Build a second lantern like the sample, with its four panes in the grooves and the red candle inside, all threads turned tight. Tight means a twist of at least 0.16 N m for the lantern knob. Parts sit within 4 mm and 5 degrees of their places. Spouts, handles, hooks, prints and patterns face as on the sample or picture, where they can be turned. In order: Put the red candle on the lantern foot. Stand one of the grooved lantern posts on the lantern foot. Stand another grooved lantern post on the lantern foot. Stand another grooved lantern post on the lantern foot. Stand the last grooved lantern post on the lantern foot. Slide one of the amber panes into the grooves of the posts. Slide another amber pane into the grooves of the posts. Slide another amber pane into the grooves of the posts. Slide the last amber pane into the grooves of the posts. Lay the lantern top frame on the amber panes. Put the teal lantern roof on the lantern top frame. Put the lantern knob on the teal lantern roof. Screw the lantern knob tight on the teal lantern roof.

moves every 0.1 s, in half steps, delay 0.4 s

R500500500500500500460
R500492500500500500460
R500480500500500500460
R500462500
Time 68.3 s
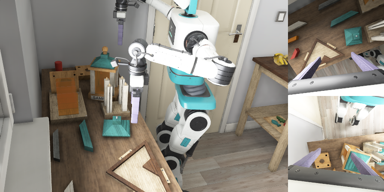C529 R478633642500600500503500400128e508577710 L503652483500600500497500600128e576596471

R500444500500500500460
R500444500500500500476
R501460498
R500478500
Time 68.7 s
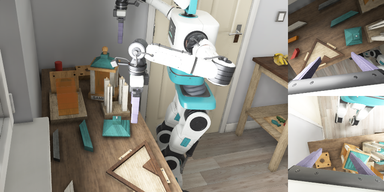C529 R478630642500600500503500400107e508577710 L503652483500600500497500600128e576596471

hold
hold
hold
hold
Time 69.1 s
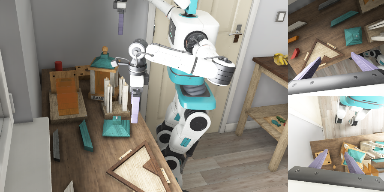C529 R478620642500600500503500400072e509573708 L503652483500600500497500600128e576596471

L498496499
R500500500 L494484494500498506500
L489472490499496510500
L491474490499496508500
L493488496
hold
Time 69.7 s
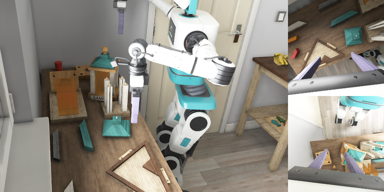C529 R478619642500600500503500400072e509572707 L503652483500600500497500600128e576596471

L500500500
hold
B500500501
B500500506
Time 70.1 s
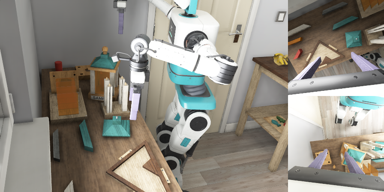C529 R478619642500600500503500400072e509572707 L501648482495600500494500600128e578595471

B500500514
B500500523
R501500498 L501500498 B500500530
B500500537
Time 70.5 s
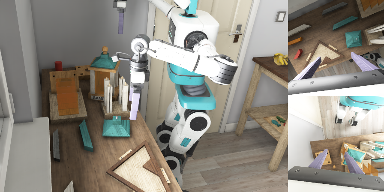C529 R478619642500600500503500400072e508572707 L501647481495600500494500600128e578595471

L503500499 B500500544
B500500551
B500500557
R501500498 B500500563
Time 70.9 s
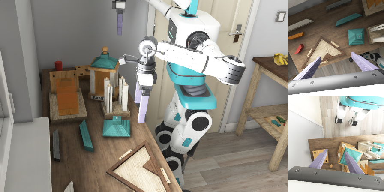C529 R476619635500600500510500400072e502572702 L510647476495600499488500599128e587595471

B500500568
B500500572
B500500575
L502500501 B500500578
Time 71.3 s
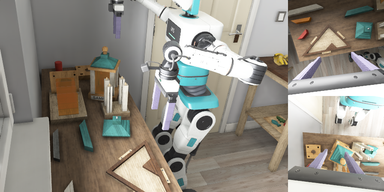C529 R473619618500600500525500403072e489572689 L531647467495600499473500596128e608595473

B500500580
B500500581
B500500582
B500500582
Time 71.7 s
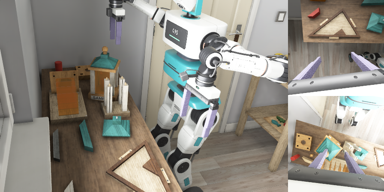C529 R474619594500600500545500411072e474572666 L563647459495600498453500588128e637595482

B500500581
B500500580
B500500577
B500500574
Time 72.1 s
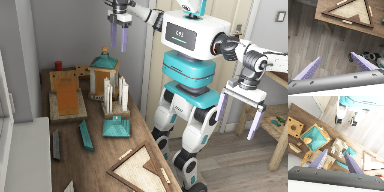C529 R481619568500600500566500425072e463572638 L601647459496600496433500574128e667594500

B500500570
B500500565
B500500560
B500500554
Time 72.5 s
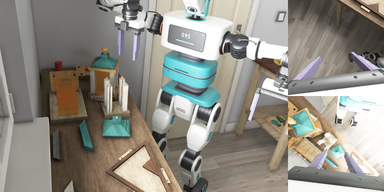C529 R494619544500600500582500443072e460572608 L637647467497600495417500555128e691594523

B500500548
R498500499 L499500497 B500500541
B500500534
B500500527
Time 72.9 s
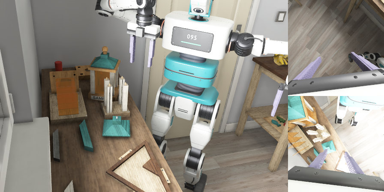C529 R509619528500600500592500461072e463572583 L664647481498600495407500537128e706594547

B500500519
R499500502 B500500511
R497500501 L498500499 B502500504
B512500500
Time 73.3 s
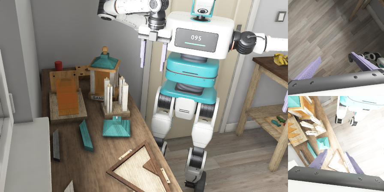C529 R520619519500600500596500473072e467572567 L680647492498600495403500525128e713595563

B527500499
L497502495500500500500 B541500500
B550500500
B552500500
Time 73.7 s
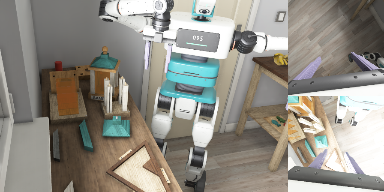C529 R524619516500600500597500477072e468572563 L685647496499600494402500521128e715595568

B547500500
B536500500
B521500500
B506500499
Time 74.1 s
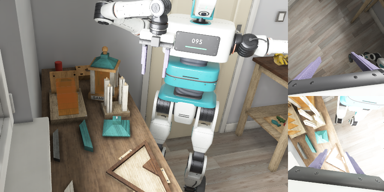C529 R520619501500600500597500477072e465572548 L681647480499600494402500521128e711595552

B498500493
B497500484
B499500475
B501500467
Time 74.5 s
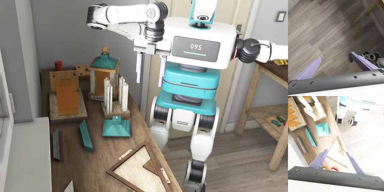C529 R516619484500600501597500477072e461572531 L676648464499600495402500521128e707595536

L499500497 B501500459
R499500502 B501500452
L498500499 B500500445
R497500501 B500500438
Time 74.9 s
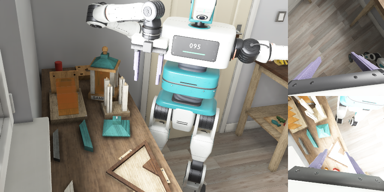C529 R512619488500600500596500472072e459572537 L672647461498600494403500525128e705595531

B500500433
B500500429
B500500425
B500500422
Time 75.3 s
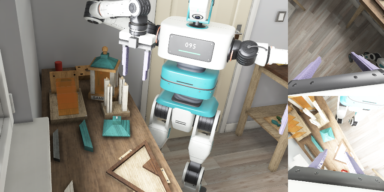C529 R502619496500600500592500461072e454572554 L657647450498600495407500537128e697595512

L498500499 B500500420
B500500419
B500500419
B500500420
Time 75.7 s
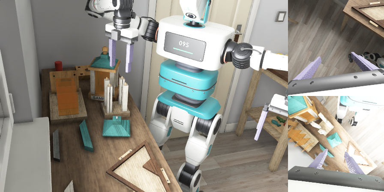C529 R484619516500600500580500440072e452572581 L624648434497600495418500558128e680595487

B500500422
B500500425
B500500428
B500500433
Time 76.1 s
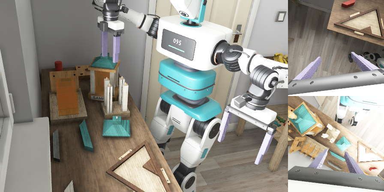C529 R472619541500600500563500422072e457572612 L587648426496600496435500576128e654596464

B500500439
L502500501 B500500445
B500500452
B500500459
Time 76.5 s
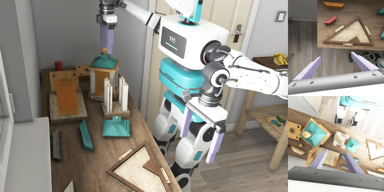C529 R466619566500600500543500410072e468572638 L551648428495600498455500589128e626596449

R501500498 L501500498 B500500467
B500500476
B500500485
R501500498 L503500499 B500500493
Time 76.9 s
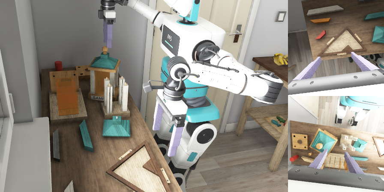C529 R466619585500600500527500404072e480572656 L526648434495600498470500596128e603595443

hold
hold
hold
hold
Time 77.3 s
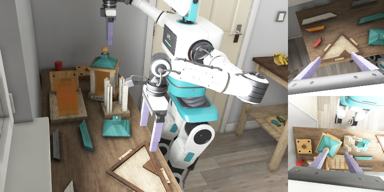C529 R467619593500600500520500402072e486572663 L515647439494600499478500598128e593595441

R491506508
R477512518
R457524534499504504500
R439534549499508508500
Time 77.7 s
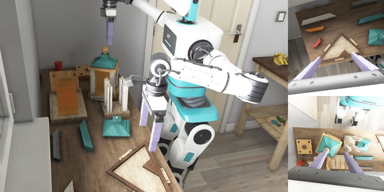C529 R467619593500600500519500402072e486572663 L515648439494600499478500598128e593595441

R428540558499510510500
R423542560497514514500
R419542564499516516500
R419542564500516519500
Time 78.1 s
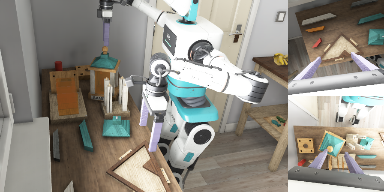C529 R460623599498600500517500402072e486575666 L515648439494600499478500598128e593595441

R420542562501516517500e513522530
R420542562501518517500e513518525
R419542564501518517500e511520523
R419542564501516517500
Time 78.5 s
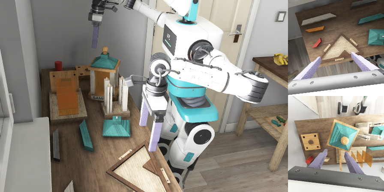C529 R443632612488599499507500400072e489582674 L515647439494600499478500598128e593595441

R419540564501516517500
R419540564502516518500
R419540564502516518500
R421542564502516518500
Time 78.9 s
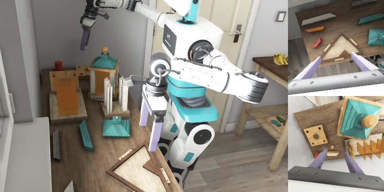C529 R425642626476597501494500400072e491586680 L515648439494600499478500598128e593595441

R421542564504518518500
R419540564504518518500
R419540564504516518500
R419542564505516516500
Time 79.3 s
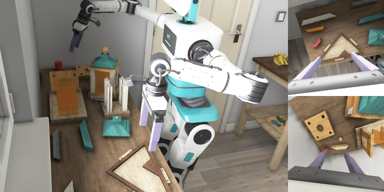C529 R408651641465594506482500402072e491592682 L515647439494600499478500598128e593595441

R423544560505516516500
R426550557505516516500
R439560549504512514500
R454566535503508509500
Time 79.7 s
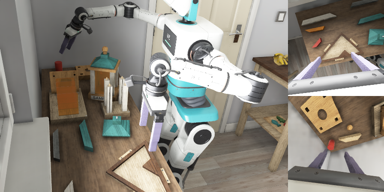C529 R390660655455588515469500405072e489597679 L515647439494600499478500598128e593595441

R473554518
R486538504
R496518499501500503500
hold
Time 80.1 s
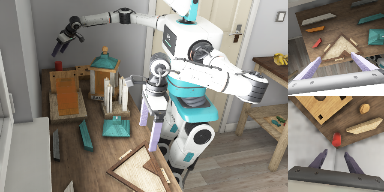C529 R376672668449583522460500408072e483604671 L515647439494600499478500598128e593595441

hold
R499500497
hold
hold
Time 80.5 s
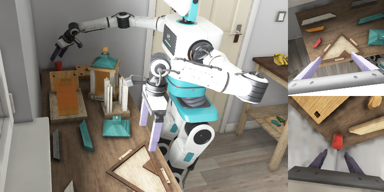C529 R374679669448582524459501409072e481609666 L515647439494600499478500598128e593595441

R501510498
R501520498
R500538500
R500550500498500499500
R499548497
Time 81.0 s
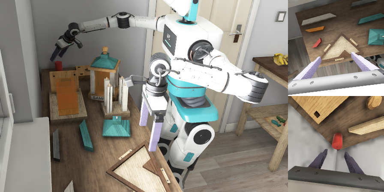C529 R373679669448582524459500409072e481609667 L515647439494600499478500598128e593595441

R499538497
R500528500
R500518500
R500510500
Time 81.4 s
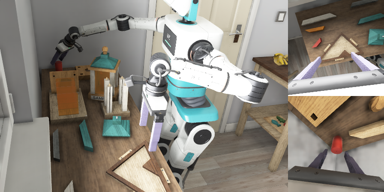C529 R374685669448582524459500409072e481613664 L515647439494600499478500598128e593595441

hold
hold
hold
R500498500500500500460
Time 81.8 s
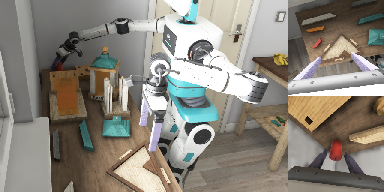C529 R373693669448582523459500409072e480617662 L515647439494600499478500598128e593595441

R500498500500500500460
R500500500500500500460
hold
R500500500500500500460
R501500498500500500460
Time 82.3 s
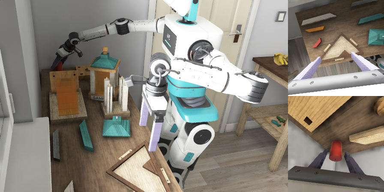C529 R373693669448582523459500409072e480617661 L515647439494600499478500598128e593595441

R500500500500500500490
R500500500500500500490
R500494500500500500490
R502484501
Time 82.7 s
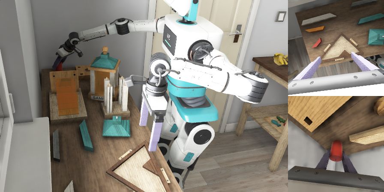C529 R373693669448582523459500409045e480617661 L515647439494600499478500598128e593595441

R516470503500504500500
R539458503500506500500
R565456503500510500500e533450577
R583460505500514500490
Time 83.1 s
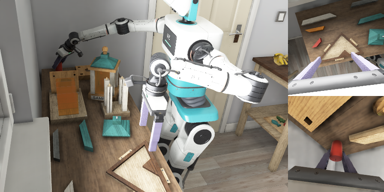C529 R373693668448582523459500409045e480617662 L515647439494600499478500598128e593595441

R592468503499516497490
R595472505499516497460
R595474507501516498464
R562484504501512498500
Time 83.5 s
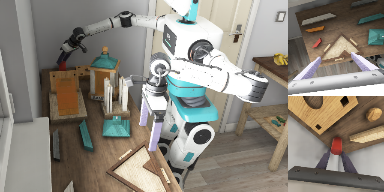C529 R381685669448582526455500411046e485609673 L515647439494600499478500598128e593595441

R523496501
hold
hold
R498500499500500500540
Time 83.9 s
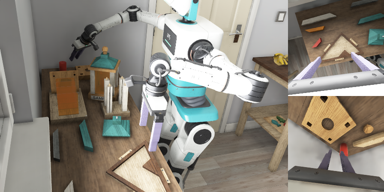C529 R403678670452582532444500417036e495603688 L515647439494600499478500598128e593594441

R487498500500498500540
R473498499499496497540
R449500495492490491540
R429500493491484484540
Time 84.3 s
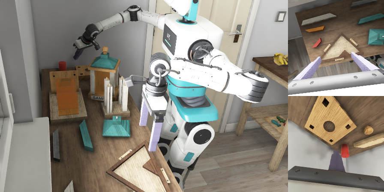C529 R404677670453582533443500418000e496603689 L515647439494600499478500598128e593594441

R426500494491482484540
R432502494492484487528
R446506497495488490500
R463512496497494495500
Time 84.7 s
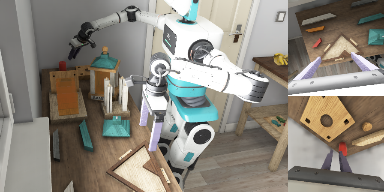C529 R398677670454584529446500416025e493603685 L515647439494600499478500598128e593594441

R482514498
hold
hold
hold
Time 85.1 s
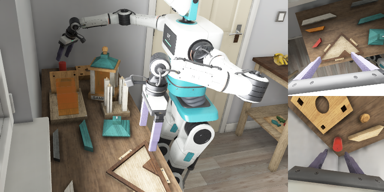C529 R383678669462591518456500410072e483605670 L515647439494600499478500598128e593594441

R499508502500498500500
R499520502
R500538500
R498550499
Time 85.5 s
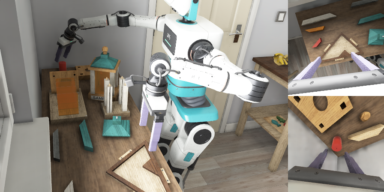C529 R381680668462591518457500410072e481607666 L515647439494600499478500598128e593594441

R498548499
R498538499
R500526500
R500520500
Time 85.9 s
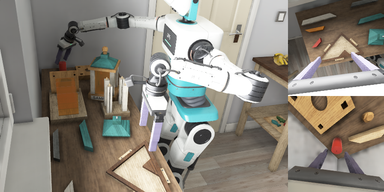C529 R381685669462591518457500409072e480609665 L515647439494600499478500598128e593594441

R500510500
hold
hold
hold
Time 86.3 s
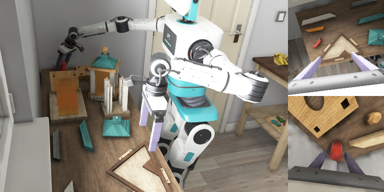C529 R381693669462591518457500409072e480614661 L515647439494600499478500598128e593594441

R499500502500500500460
R500500500500500500460
R501500498500500500460
R500500500
R499500502500500500460
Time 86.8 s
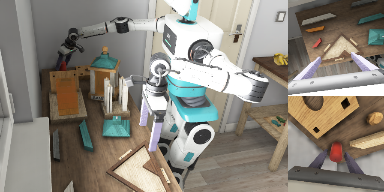C529 R381694669462591518457500410072e480615661 L515647439494600499478500598128e593594441

R500500500500500500490
R500492500500500500490
R500480500500500500490
R508462501500502500500
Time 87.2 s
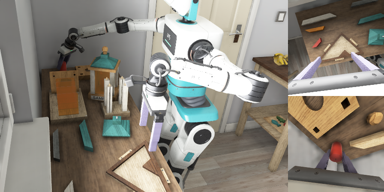C529 R381694669462591518457500410045e480615661 L515647439494600499478500598128e593594441

R523446501500506500500
R546444503500510500500
R568452504500514500500
R587466504498518499500
